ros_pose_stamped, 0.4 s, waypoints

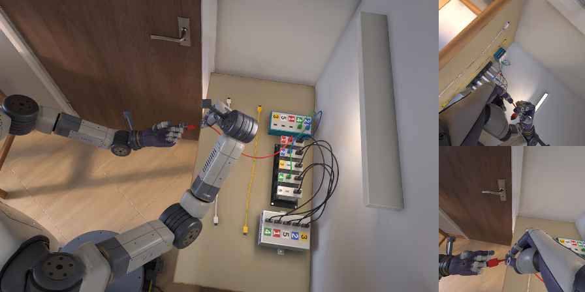R 624 -240 1067, -30 48 -82, 95 25 -20, 0, tips 14 40 125, 19 49 125, 7 45 63, -10 43 56, -22 42 51. L 595 -153 1024, 24 -55 80, -60 57 57, 30, tips 15 -16 124, 15 -78 125, 7 -43 74, -10 -40 66, -21 -39 59. Base. Camera 205 -489 2000, 37 17 -91, 49 -87 4
right_pose: {position: {x: 0.6244, y: -0.2398, z: 1.0670}, orientation: {x: -0.606, y: -0.738, z: -0.095, w: 0.282}}
right_gripper: {position: 0.0000}
right_thumb: {thumb_x: 0.0145, thumb_y: 0.0401, thumb_z: 0.1251}
right_index: {index_x: 0.0188, index_y: 0.0489, index_z: 0.1250}
right_middle: {middle_x: 0.0065, middle_y: 0.0449, middle_z: 0.0629}
right_ring: {ring_x: -0.0098, ring_y: 0.0427, ring_z: 0.0557}
right_little: {little_x: -0.0220, little_y: 0.0419, little_z: 0.0508}
left_pose: {position: {x: 0.5953, y: -0.1533, z: 1.0244}, orientation: {x: 0.315, y: 0.015, z: 0.343, w: 0.885}}
left_gripper: {position: 0.0297}
left_thumb: {thumb_x: 0.0149, thumb_y: -0.0160, thumb_z: 0.1245}
left_index: {index_x: 0.0148, index_y: -0.0781, index_z: 0.1253}
left_middle: {middle_x: 0.0066, middle_y: -0.0433, middle_z: 0.0740}
left_ring: {ring_x: -0.0097, ring_y: -0.0404, ring_z: 0.0662}
left_little: {little_x: -0.0209, little_y: -0.0390, little_z: 0.0592}
base: {forward: 0.0000, left: 0.0000, turn_left: 0.000}

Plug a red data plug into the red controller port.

right_thumb: {thumb_x: 0.0163, thumb_y: 0.0582, thumb_z: 0.1186}
right_index: {index_x: 0.0196, index_y: 0.0336, index_z: 0.1185}
right_middle: {middle_x: 0.0066, middle_y: 0.0449, middle_z: 0.0628}
right_ring: {ring_x: -0.0099, ring_y: 0.0429, ring_z: 0.0554}
right_little: {little_x: -0.0216, little_y: 0.0419, little_z: 0.0507}
left_pose: {position: {x: 0.5941, y: -0.1478, z: 1.0235}, orientation: {x: 0.383, y: -0.115, z: 0.496, w: 0.771}}
left_gripper: {position: 0.0199}
left_thumb: {thumb_x: 0.0150, thumb_y: -0.0223, thumb_z: 0.1245}
left_index: {index_x: 0.0147, index_y: -0.0706, index_z: 0.1254}
left_middle: {middle_x: 0.0066, middle_y: -0.0428, middle_z: 0.0733}
left_ring: {ring_x: -0.0097, ring_y: -0.0402, ring_z: 0.0657}
left_little: {little_x: -0.0206, little_y: -0.0390, little_z: 0.0594}
